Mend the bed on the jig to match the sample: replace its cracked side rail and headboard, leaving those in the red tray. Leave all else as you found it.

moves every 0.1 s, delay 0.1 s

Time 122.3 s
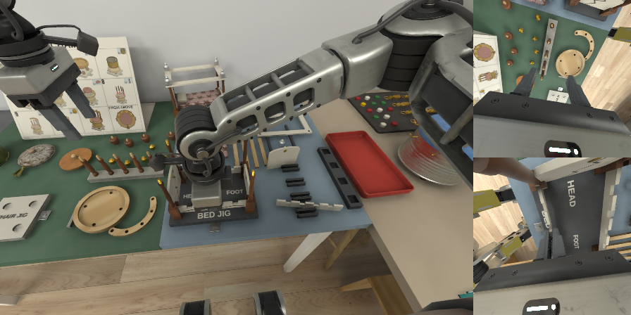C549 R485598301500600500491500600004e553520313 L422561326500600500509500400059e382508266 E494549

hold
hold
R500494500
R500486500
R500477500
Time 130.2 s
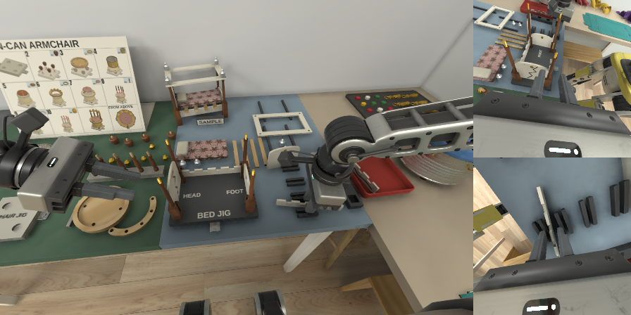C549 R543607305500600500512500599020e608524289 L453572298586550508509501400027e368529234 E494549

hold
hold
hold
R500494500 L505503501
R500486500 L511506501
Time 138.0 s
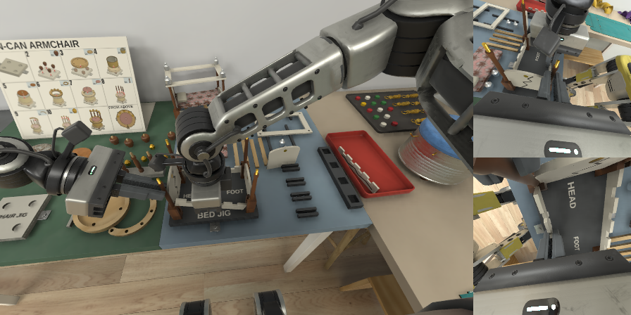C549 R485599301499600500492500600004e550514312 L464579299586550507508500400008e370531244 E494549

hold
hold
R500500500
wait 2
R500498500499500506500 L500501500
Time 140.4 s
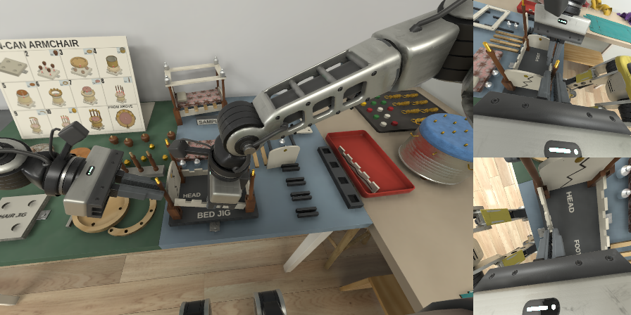C549 R485595301471596498492500600004e567516311 L464578299587548507508500400008e369531243 E494549

L496500500500499497500
hold
hold
hold
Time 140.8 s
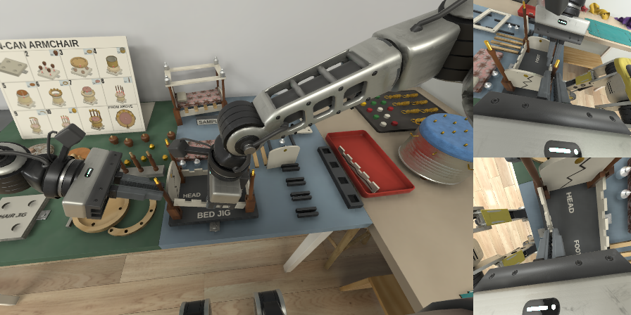C549 R484595301470596498491500600004e567516311 L463578299589545508509500400008e369532243 E494549

R502502500
R503502500
L496500500
R504502500
R504502500500500499500
L495500501
R504502500500500498500
R504502500500500497500 L496500501500500501500
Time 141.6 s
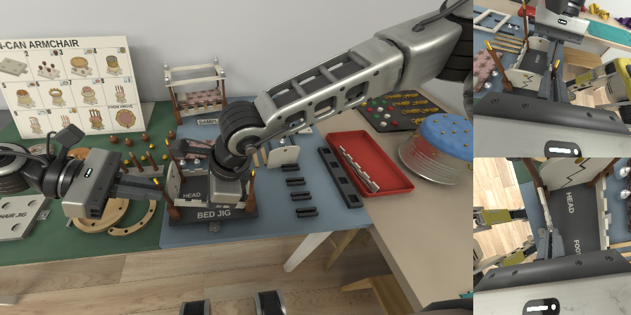C549 R484595300470595498491500600004e567516311 L463578299589545508509500400008e369532242 E494549

R504502500500500496500
R505503500500500495500
hold
hold
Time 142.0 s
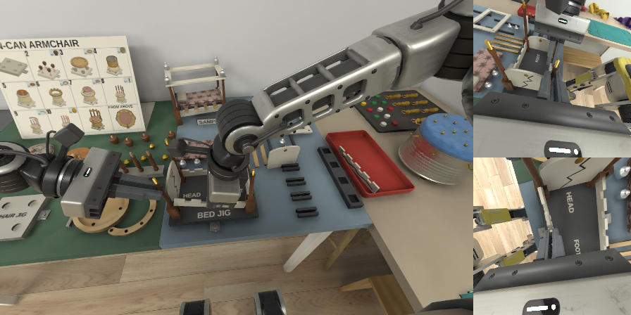C549 R484594301472596498492500600004e566515311 L463578299589545507508500400008e369532242 E494549

R505503500500499497500 L497500500
hold
R505503500500499496500
hold
R505503500500498497500
hold
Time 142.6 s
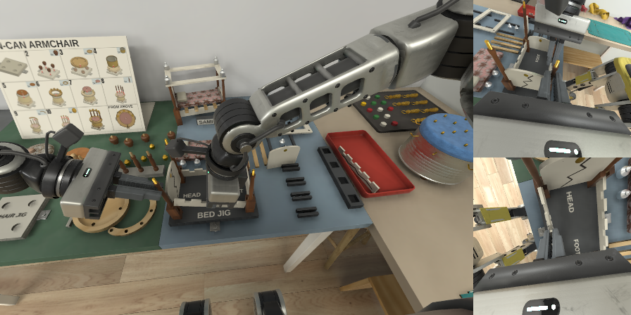C549 R485594301473596498491500600004e566515311 L463578299589545508509500400008e369532242 E494549

R505503500500498497500 L497500501
hold
R506503499500498497500
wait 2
R505503500500499496500
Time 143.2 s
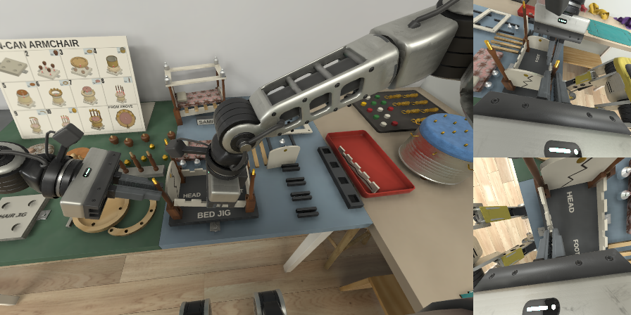C549 R485594301473596497489500599004e566515311 L463578298589545507508500400008e369532242 E494549

R505503500500499495500
R505503499501498494500
R505503499501498494500
R505503499500499494500
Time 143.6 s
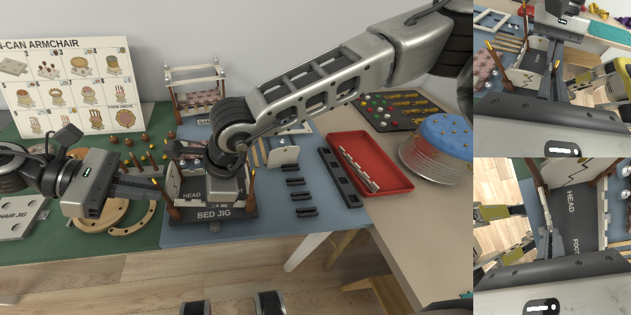C549 R485594301476597498489499599004e564514311 L463578298589545507508500400008e369532242 E494549

R505503499500499494500
R505503499501498494500
R505503499501498494500
R505503499500498494500
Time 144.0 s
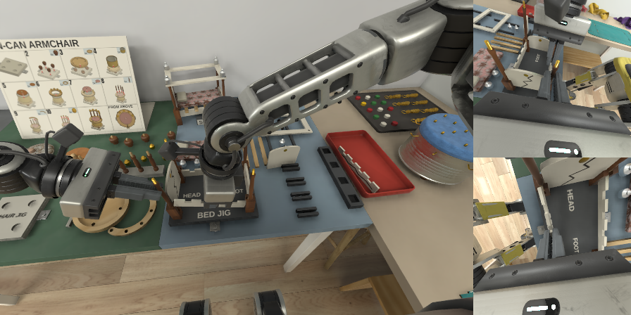C549 R485594301481598498489499599004e562513311 L463578298589545507508500400008e369532242 E494549

hold
R505503499500499496500
hold
hold
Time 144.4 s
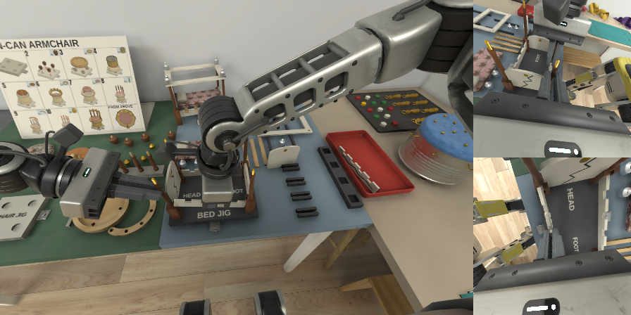C549 R485594301483599498489500599004e560513311 L463578298589545507508500400008e369532242 E494549

R504501499 L499501501
R503499499500499498500 L501502501
R502497500500500499500 L502503501
R502494500 L504505501
R501492500500501500500 L506506501
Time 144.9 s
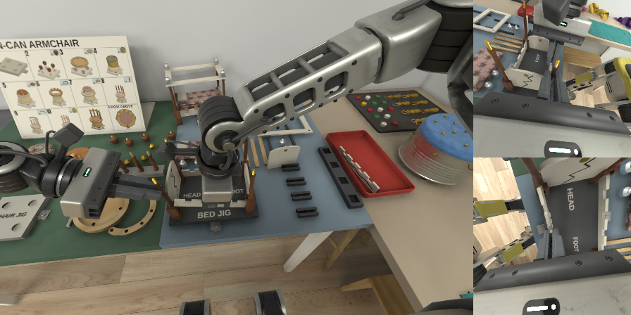C549 R485594301484599498489500599004e560513311 L463578299589545507508500400008e369532242 E494549

R500490500 L507507501
R500489500500500501500 L507508500
R499489500 Le502499508
R499489500500500501500 L506508499
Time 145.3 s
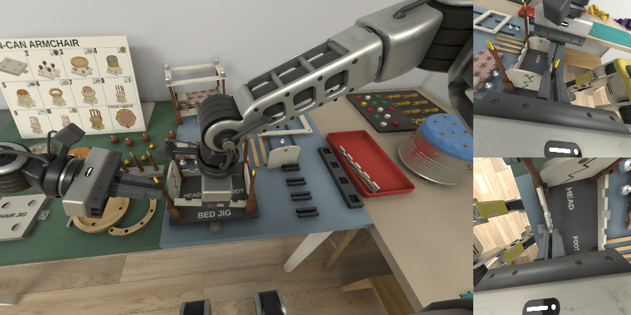C549 R485594301484599498491500600004e560513311 L463578299589544508509500400008e370532243 E494549

R500492500
R499496501 L501507500
R499498501
hold
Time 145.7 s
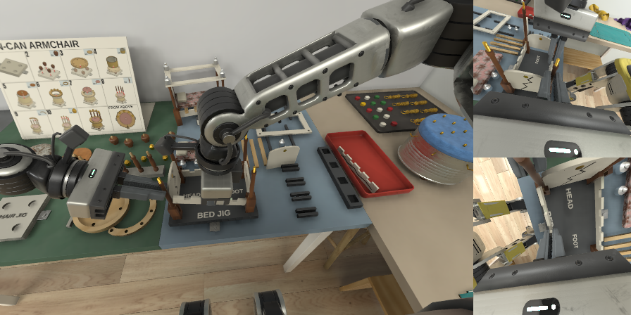C549 R485591301484599498491500600004e561511311 L464579299589544508509500400008e370532244 E494549

hold
L500505500500500501500
L498504500
L498502500500500501500
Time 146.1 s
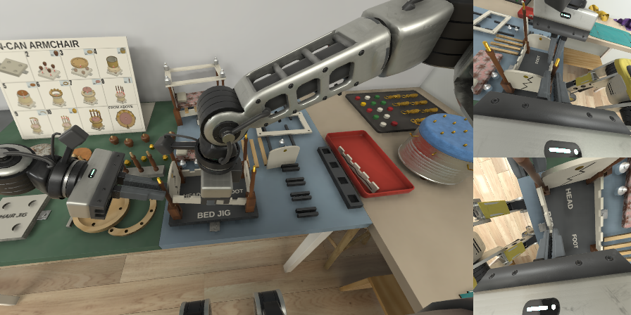C549 R485591301483599498491500600004e561511311 L464579299590544508509500400008e369532244 E494549

L497500500
R499501500
R500503500 L499500500500500500500
R500504500
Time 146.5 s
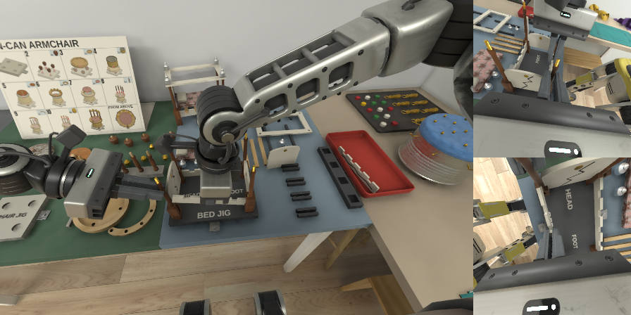C549 R485591301484599499491500600004e561511311 L463579299589544508509500400008e369531243 E494549

hold
hold
R499501500
hold
hold
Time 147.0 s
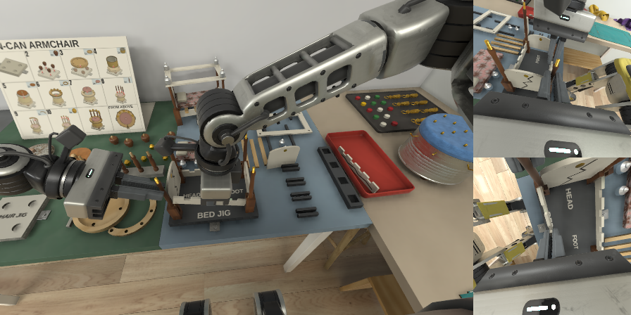C549 R485592301484599498491500600004e560512311 L463579299589544508509500400008e369532243 E494549

R500503500 L499500500
R500505500 L498500500
R500506500
R499505500 L498500500
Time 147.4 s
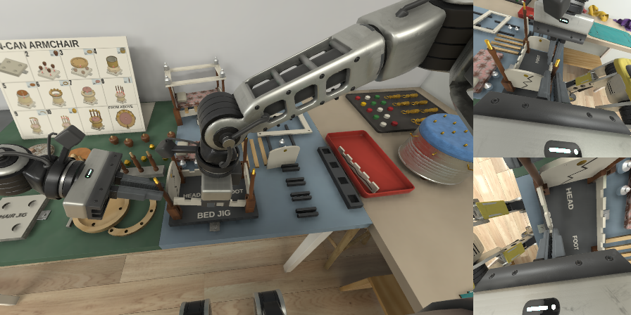C549 R485593301483599498491500600004e560512311 L463579299590544508509500400008e369532243 E494549

R499502500
R498500500500500500500
R498499500500500500500 L499501500
R497498500500500500500
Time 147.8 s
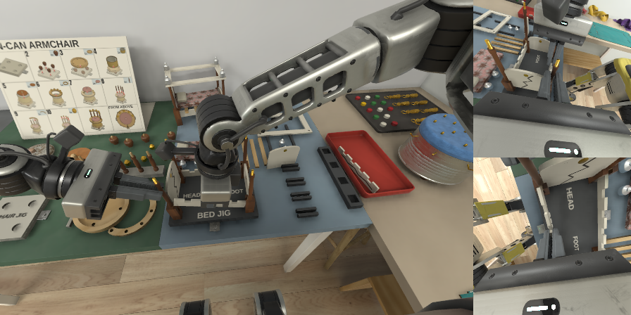C549 R485594301484599498491500600004e559513311 L463579299590544508509500400008e369532242 E494549

R497497500
R497496500
R497495500
R497495500
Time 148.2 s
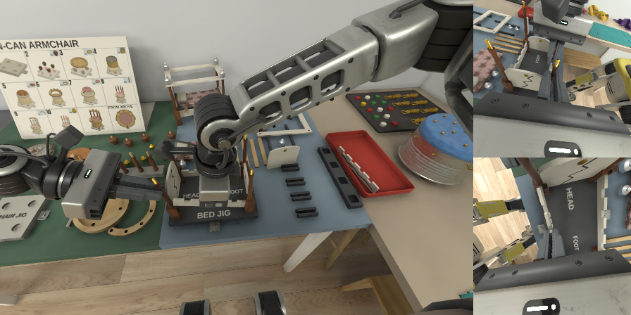C549 R484594300485599498491500600004e559513311 L463579299590544508509500400008e369532242 E494549

R497495500
R497495500
hold
R497497500
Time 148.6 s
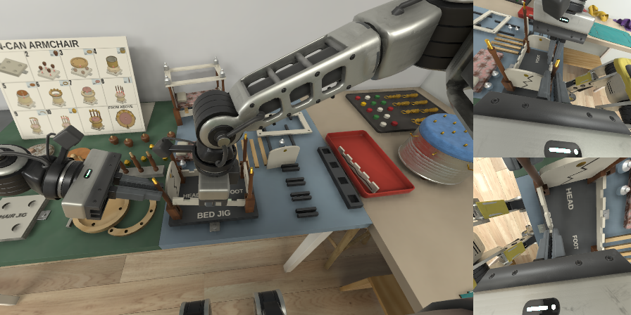C549 R484593300485599498491500600004e559512311 L463579299590544508509500400008e369532242 E494549

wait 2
R498499500 L499500500
R499501500 L498500500
R499503500500500500500 L497500500
R500505500
R500504500
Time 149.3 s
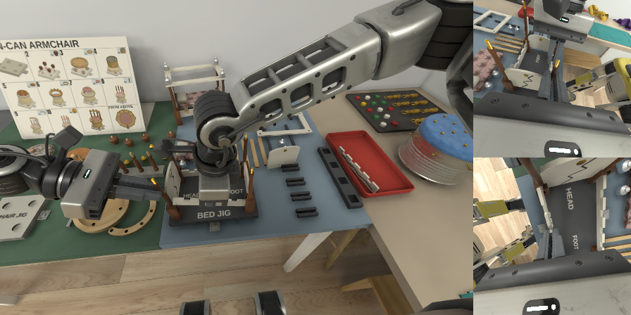C549 R484593301486599499491500600004e559512311 L462579299590544508509500400008e369532242 E494549

R500502500 L499500500
R500502501
hold
R500502500500500499500
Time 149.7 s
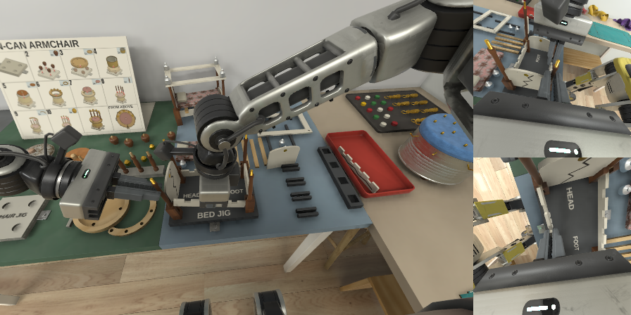C549 R485594301485599498491500600004e559513311 L462579299590544508509500400008e369532242 E494549

R500502500
R500502500
hold
hold
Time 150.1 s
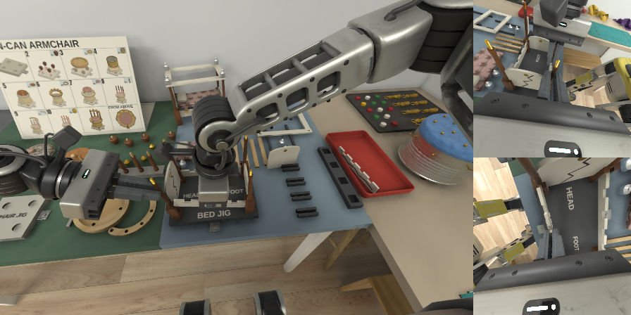C549 R484595301487599498491500600004e558513311 L462579299590544508509500400008e369532242 E494549

R500501500
R500500500500500500522 L500500500500500500518
hold
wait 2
R500499500
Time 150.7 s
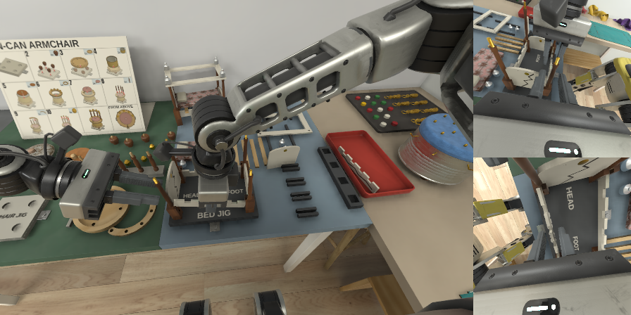C549 R484595301487599498491501600026e558513311 L462579299590544508509500400026e369532242 E494549

R501494500 L500499500500500502500
R503487500 L500498500500500504500
R506477500501500501500 L500495500499500508500
R510470501500500502500 L500493500498500512500
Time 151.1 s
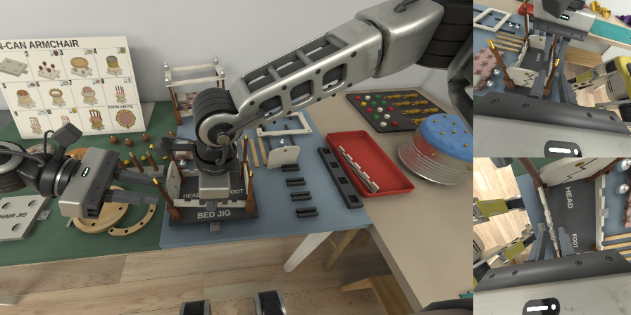C549 R485591301486599499491500600026e559512311 L462578299588548508509500400026e369531242 E494549

R521474502499500504500 L500492500498500515500
R531483503499500506500e546494488 L501491500498500516500
R533491503499500507500 L504491500498500516500
R527495503499500508500 L506492500498500517500
